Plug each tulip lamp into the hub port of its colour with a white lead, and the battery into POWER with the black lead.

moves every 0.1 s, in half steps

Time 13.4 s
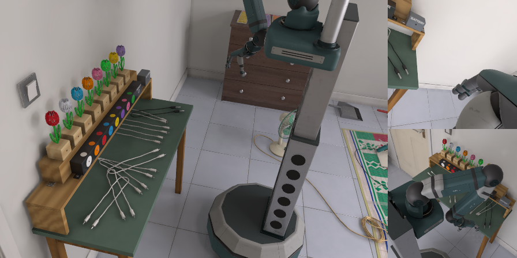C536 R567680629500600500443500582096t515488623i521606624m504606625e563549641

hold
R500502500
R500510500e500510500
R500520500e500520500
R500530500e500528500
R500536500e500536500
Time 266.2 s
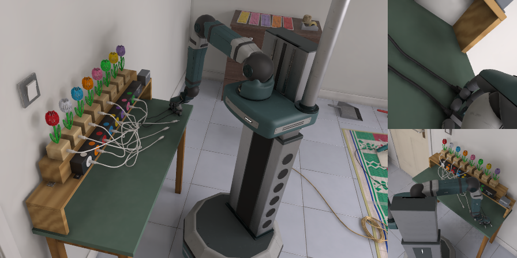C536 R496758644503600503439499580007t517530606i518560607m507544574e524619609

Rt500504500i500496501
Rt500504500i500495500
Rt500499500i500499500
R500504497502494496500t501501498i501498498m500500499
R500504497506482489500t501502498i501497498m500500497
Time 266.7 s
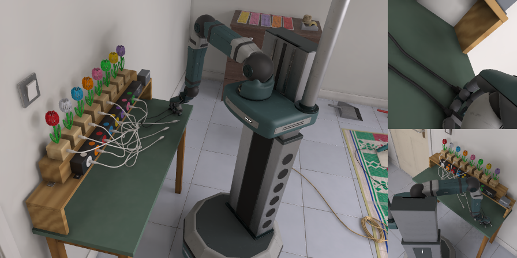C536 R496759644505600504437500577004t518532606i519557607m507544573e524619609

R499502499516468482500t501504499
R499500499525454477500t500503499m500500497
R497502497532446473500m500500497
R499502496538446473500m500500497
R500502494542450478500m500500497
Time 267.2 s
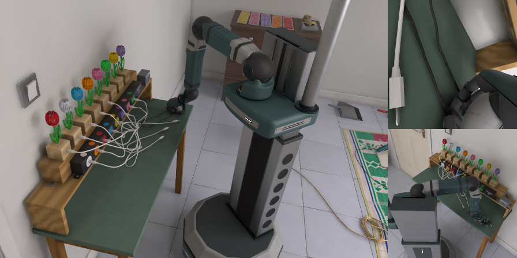C536 R496758645517591537410499543002t518534606i519558607m507544568e522621607

R500504494545454481500
R500504494543462482500t499501499m500500497
R502504496535472487500
R501504499523484493500
R501504499511492498500
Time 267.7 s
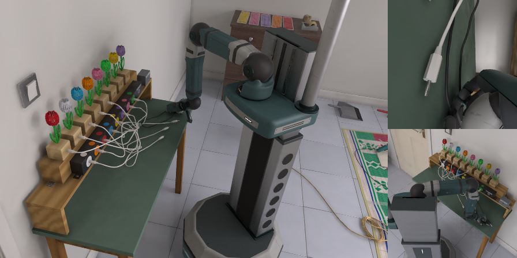C536 R495757645512574567402500517002t518534606i519558607m507544565e519627606

hold
hold
hold
hold
R496490498500496497500
R485474495500492492500t501503499i501494498
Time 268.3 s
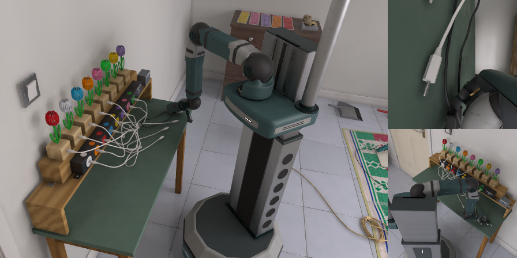C536 R494756645511573568401501515002t518534606i519558608m507544565e519627606

R457454491504478480500t501504498i501492496m500501499
R432442481503462468500
R418436472505450455500t500506497i501491496m500501498
R418436464505440449500t500507497
R434436454507438448500
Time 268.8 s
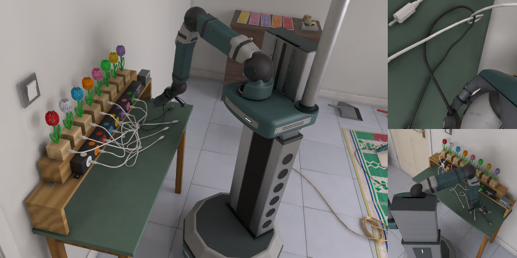C536 R476739638506565575411538474002t518534606i518557608m507545563e512608596

R453436451505436449500i502491495
R467438449504436451500
R473438452504436453500
R471438459502438458500
R470442467500444465500
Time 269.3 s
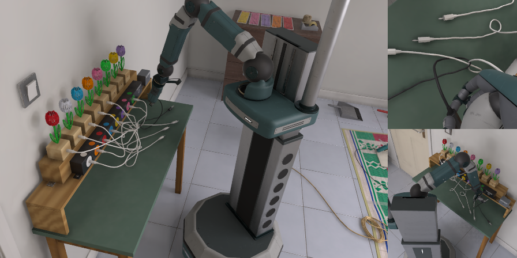C536 R466722625487563576463568437002t518534606i519557608m507545563e512590583

R473456482498458474500
R478472496499476484500
R487486501499490493500
hold
R499500501500500500500
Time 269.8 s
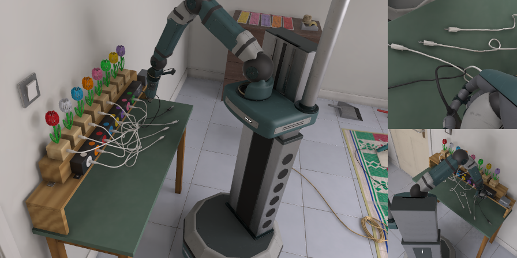C536 R462717624481565573481571432002t518534606i519557608m507545563e512586579

hold
R500500500
hold
hold
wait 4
R496502501
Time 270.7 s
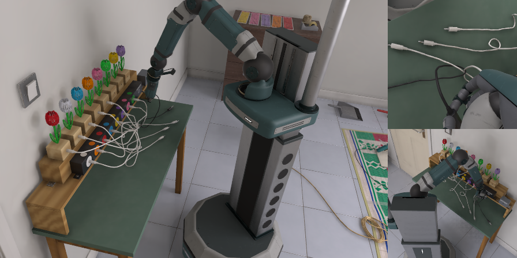C536 R462717624481565573481571432002t518534606i519557608m507545563e512586579

R491502502
R490502504
R490502504500498500500
R489500502
R489498502
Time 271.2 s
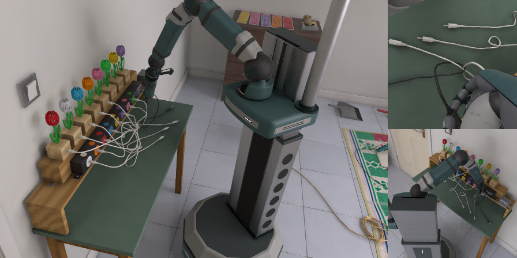C536 R459717625480565573482571432002t518534606i519557608m507545563e511587579

R491500502501496499500
R496500504501494499500
R497498506501492499500
R498498504503490497500
R497500503501494499500
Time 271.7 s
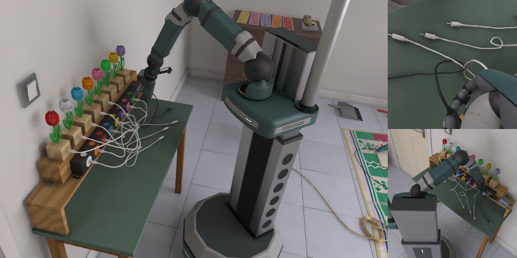C536 R458717626477564573487572432002t518534606i519557608m507545563e511588580

R496500501
R493500501
R493500501
hold
hold
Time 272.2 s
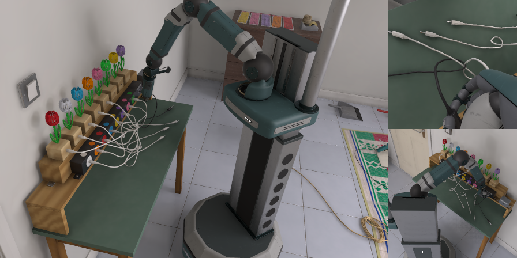C536 R456717626477564573487572432002t518534606i519557608m507545563e510589580

hold
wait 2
Rt501509496i502489494
R499500499t502515492i503484490m500500501
R494500500t502517491i502483488
R493500501t502518490i502482488
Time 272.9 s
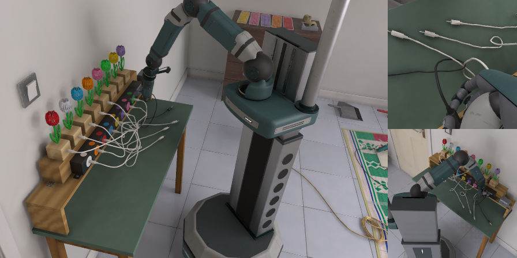C536 R456717626476564573487572432002t518534606i519556607m507545563e510589580

R489500502i503482488m500500499
R489500502
R493498501
hold
hold
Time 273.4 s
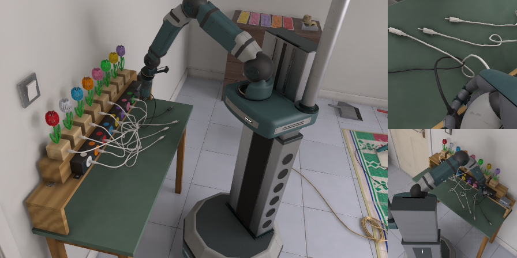C536 R454717626476564573487572432002t518534606i519556608m507545562e510590580

hold
R499500501
Rt503525484i505476481
R494500503t503527482i506475479
R488498505t504527482i506474478
R484498506
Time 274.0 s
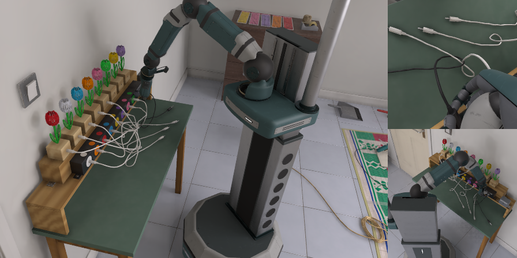C536 R453717627477565573487572432001t518535605i519556608m507545562e509590580

R478498506
R477498507500498500500
R477496507
R481496506
Rt503527481i506474479
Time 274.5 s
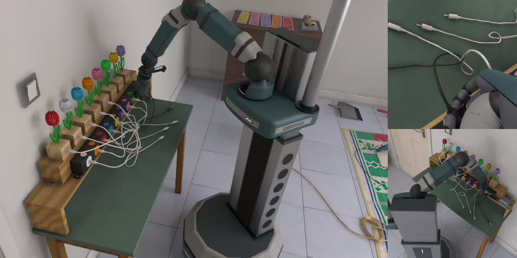C536 R451717627476565572488572431001t519535605i519556608m507545562e508592580

hold
hold
R491496505
R499498501
R501498501501502501500
R503498500
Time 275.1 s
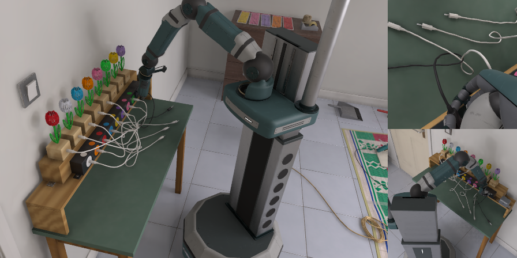C536 R451717627476564573488572432000t518536605i519557608m507545562e509591580

hold
hold
R501498501t503521487i505478485
Rt501508496i502491496
Rt500499500i500501500
Rt500497500i499502500
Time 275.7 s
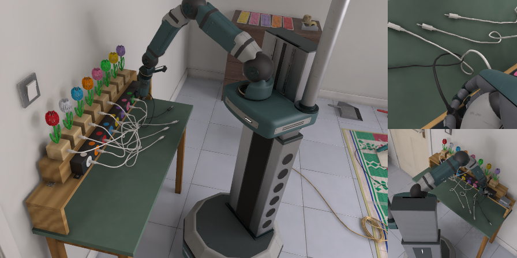C536 R452717627476564573488572432002t518535606i519558609m507545562e509591580

Rt500495500i499504499
Rt499486501i498513498m500499505
Rt499489502i498514498m500498507
Rt499494500i499509499m500499508
Ri500501500m500500506
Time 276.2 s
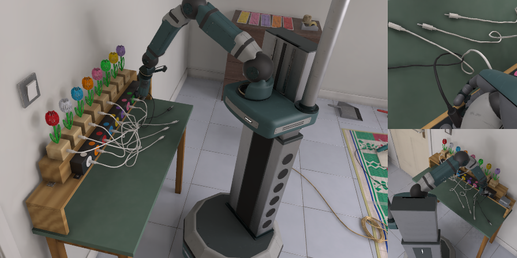C536 R452716628476564573487572432021t517522607i517573607m507543569e509591580

Rm500500505
Rt500501500
hold
R501498499
R509490498500502500500
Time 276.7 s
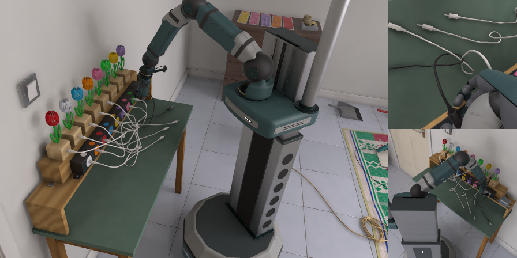C536 R452716627476564573487572432019t517523606i517571607m507543574e509591580

R522480494499508501500
R547476490495526507500
R573478485492544512500
R586494484489560518500
R587512486486572521500
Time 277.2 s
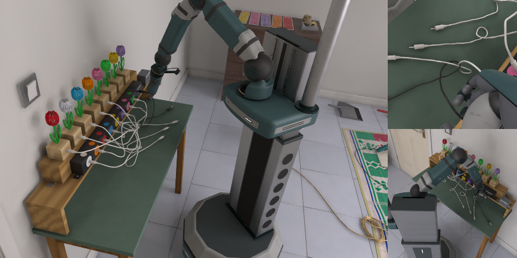C536 R470713624497568573454564438019t517523606i517571607m507543574e516581579

R575524491483576523500
R560528494485574525500
R547530498483574526500
R540530499482572527500
R534532502482572527500
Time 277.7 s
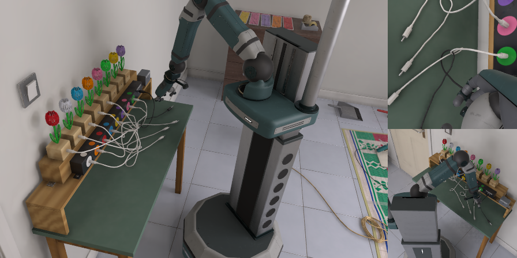C536 R485721622525582552411540479019t517523606i517571607m507543574e519582584

R531534501482572530500
R527534503482572530500
R527538503480570532500
R524540503481570533500
R524544503481570533500
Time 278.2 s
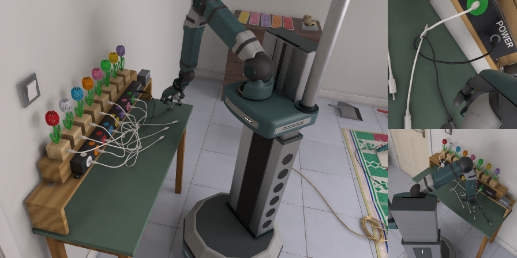C536 R492732622522596518409514539019t517523606i517571607m507543574e520589592

R525550501481568536500
R524558500481566536500
R520566501483562535500
R515570502484554530500
R511558501489536524500
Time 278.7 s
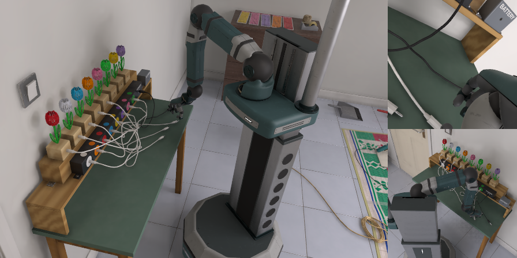C536 R497749621495600496442501581019t517523606i517571607m507543574e519607601

R507540499495520513500
R503518500497508506500
hold
hold
R492504497500498500500t500504500i500495500
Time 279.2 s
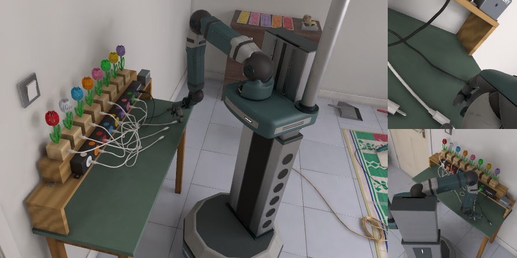C536 R497753621491599494447500585019t517523606i517571607m507543574e518613603

R485510492500496500500
R485516492500496500500i500495500
R489518494500496500500t500502500i500495500
R493520495t500502500i500495500
R497520497t500502500i500495500
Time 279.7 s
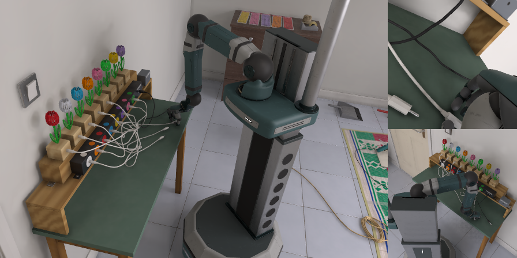C536 R494758619491599494445500583010t517528607i518562608m507543574e516617602

R500512500t501503500i501495500
Rt501503500i501495500
Rt500504500i500495500
R500502500501498499500t500504500i500495500
R497502500507488493500t500504500i501495500
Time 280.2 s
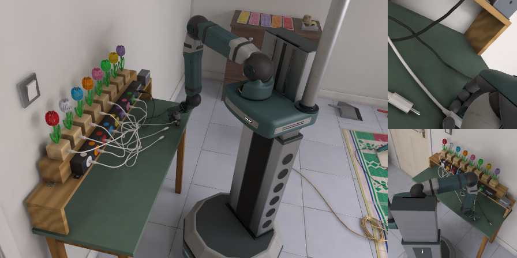C536 R494759619492600495443500582002t518533606i519556608m507543574e516618602

R497502500512474486500t500500499i500499500
R499502499520458477500t500501498i500498498m500500498
R497502497527446473500t500502498i500498498m500500497
R497502497532442473500t500504499i500497499m500500497
R499500496537444475500m500500497
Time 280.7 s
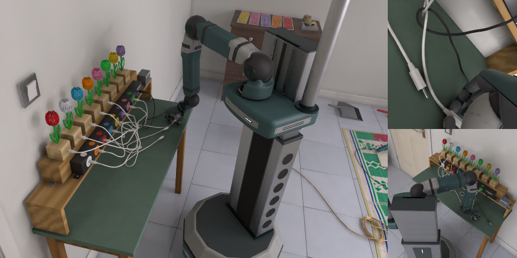C536 R494758620510598520413499550001t518533606i519555607m507544571e514618600

R497502494541446479500m500500497
R497502494543448482500m500500497
R500502494546454485500t500502499m500500497
R502504496547460490500
R502504496540468493500m500500497
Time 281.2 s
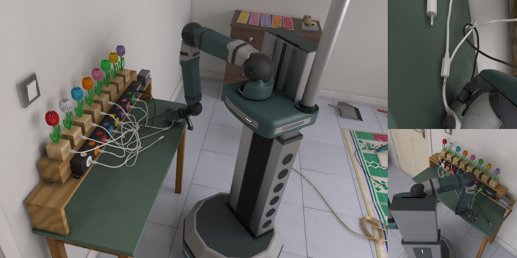C536 R493757621505579561400499509000t518534606i519556608m507544567e510625598

R502504496529480496500
R503504497516490497500
R501504499506496497500
hold
hold
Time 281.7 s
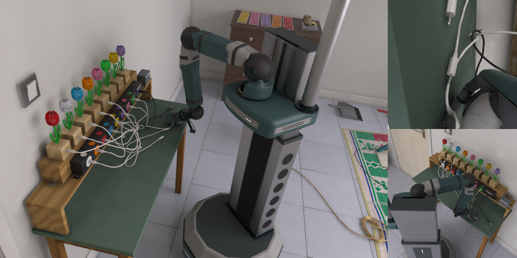C536 R493757621501573568400500502001t518534606i519556608m507544565e510629598

hold
hold
R501490499i501495498m500501500
R500470497500496494500t501505497i502492496
R496440493502488485500m500501499
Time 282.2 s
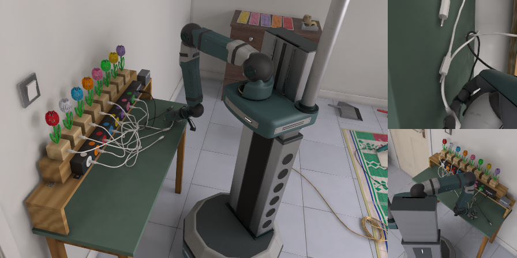C536 R493753620502573569400503499000t518534606i519555608m507544565e510626597

R495414483501480475500t500502498i501495497m500501498
R487400471500472467500t500503499
R478396461502464463500t500504498i500494496
R470398452502460463500t500505498i501493496
R464400449500458467500t500506497i501492496
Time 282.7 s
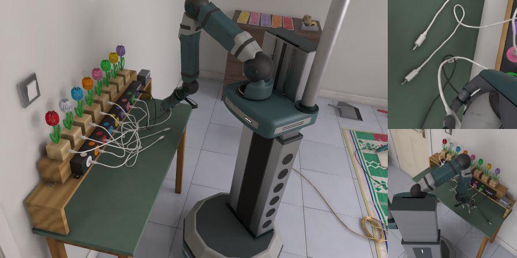C536 R487725610502571571411533470001t518534606i519555608m507545563e512592585

R457404444501456469500i502492495
R452410441501456469500
R443418438500454470500
R432426434501450472500
R421440431503450473500
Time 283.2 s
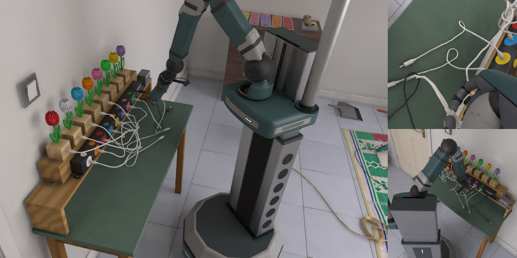C536 R474705596491570571440553440001t517535606i520555607m507545563e521568564

R411454435501452475500
R398468447501458477500
R390478459502464482500
R392488476502474487500
R403494488500482492500
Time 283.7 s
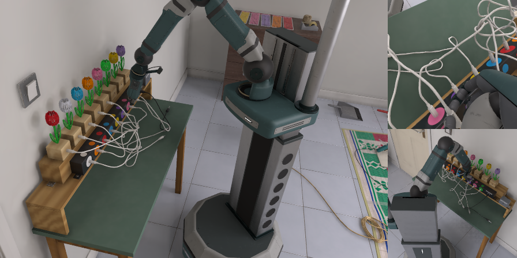C536 R444696583479572567478563425001t517535606i520555607m507545563e514571555

R428498495500490494500t502506497
R456500499
R480500499501498501500
hold
hold
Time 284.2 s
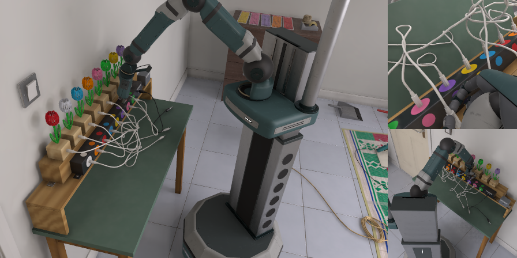C536 R436696583477572566481563425001t518534606i520555607m507545563e509576555

R500500500500500500500
hold
hold
hold
hold
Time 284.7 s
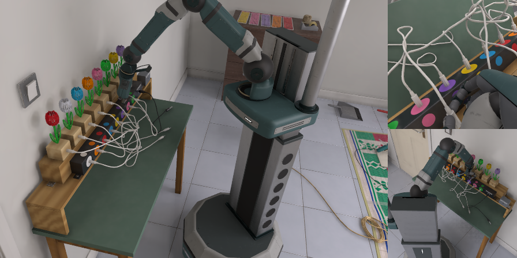C536 R436696583477572566481563425001t518534606i520555607m507545563e509576555

hold
hold
hold
hold
hold
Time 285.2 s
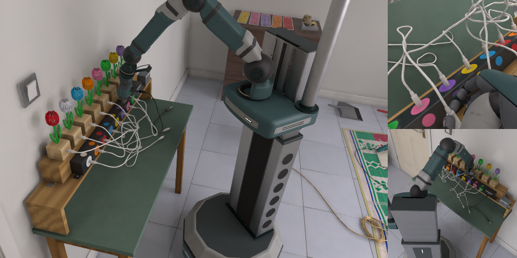C536 R436696583477572566481563425001t518534606i520555607m507545563e509576555

hold
hold
hold
hold
hold
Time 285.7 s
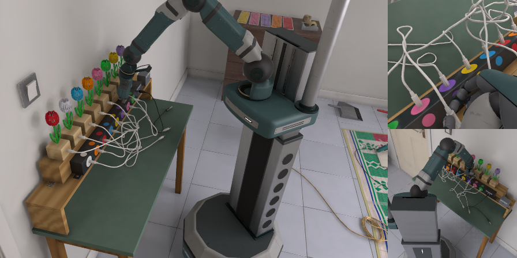C536 R436696583477572566481563425001t518534606i520555607m507545563e509576555

R496500501
R490500501
R489502502
R489500502
R489500502t502507497i500492496
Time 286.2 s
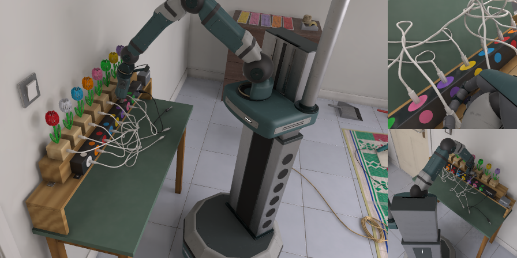C536 R433697583477572566481563425001t518534606i520555607m507545563e508577555

R489500502
R491500502500498500500
R494498503501496501500
R494498503501494501500
R493498501503494500500
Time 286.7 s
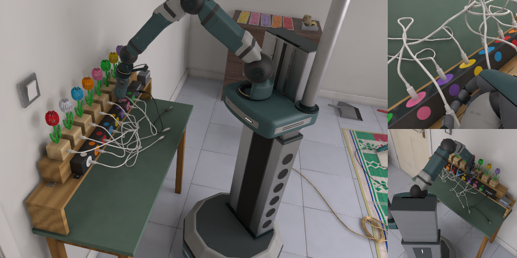C536 R432697584475571566484564425001t521534606i519555607m507545563e507578555

R493498501
R493500501
R496500501
R499500501500500500500
hold
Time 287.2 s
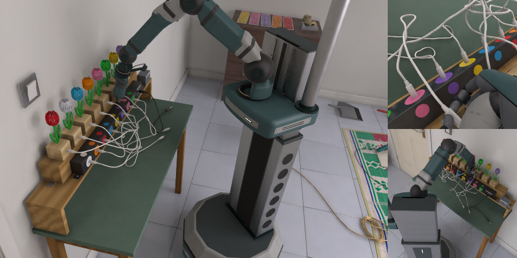C536 R431696584475571566484564425001t521534606i519555608m507545563e507579555

hold
hold
hold
hold
R501500499
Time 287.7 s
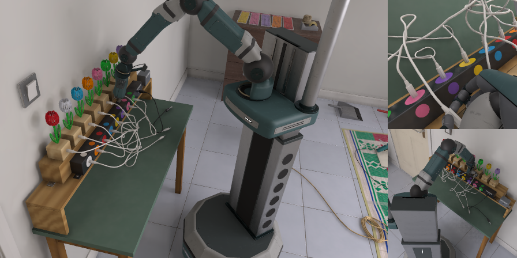C536 R431696584475571566484564425001t520534606i519555608m507545563e507579555

R509500498
R516498497
R520498495
R516500497
R510502496
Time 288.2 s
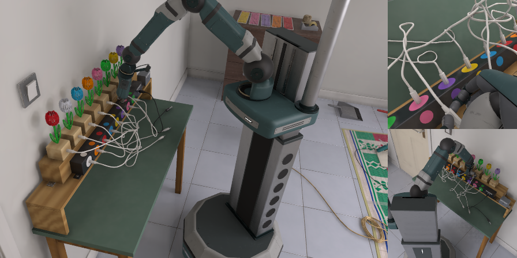C536 R435696583474571566484564425001t520534606i519555608m507545563e509577555

R504500499t499507496
hold
hold
hold
hold
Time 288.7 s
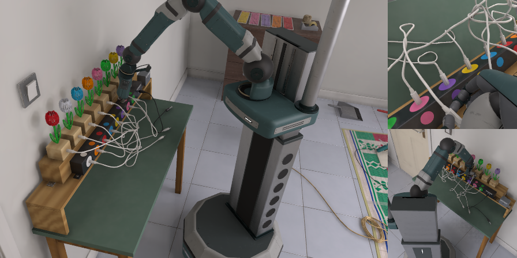C536 R435696583475571566484564425001t519534606i519555608m507545563e509576555

hold
hold
hold
hold
R499500501496506493500
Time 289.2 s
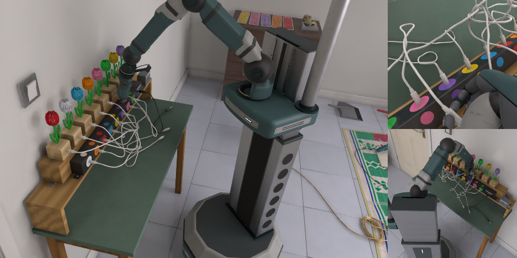C536 R435696583476571566484564425001t519535606i519555608m507545563e509576555

R497502503494512484500
R493504504488516475500
R491504505489520470500
R491502505490518474500
R493502504494514481500
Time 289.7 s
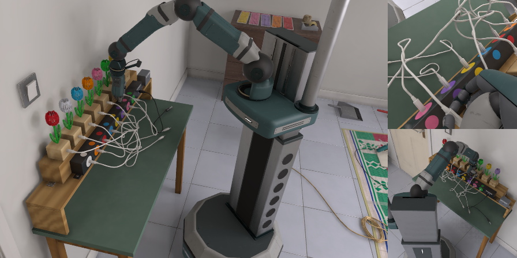C536 R434697584502579561486561422001t519535606i519555608m507545563e503585557

R496500501496508490500
hold
hold
R500500500500500500500
Rt499506497
hold
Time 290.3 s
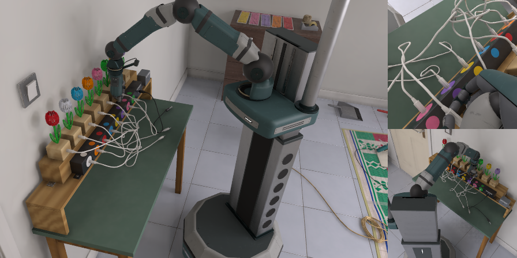C536 R434697584506580560486560421001t519535606i519555608m507545563e501588557

hold
hold
hold
hold
hold
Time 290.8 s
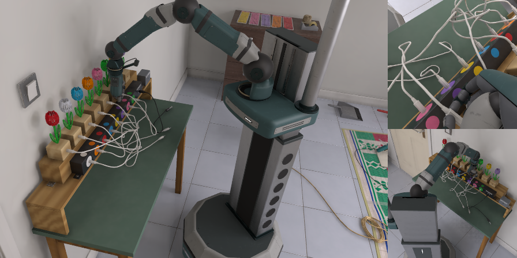C536 R434697584506580560486560422001t519535606i519555608m507545563e501588557

hold
hold
hold
hold
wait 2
Rt500506498i502491494
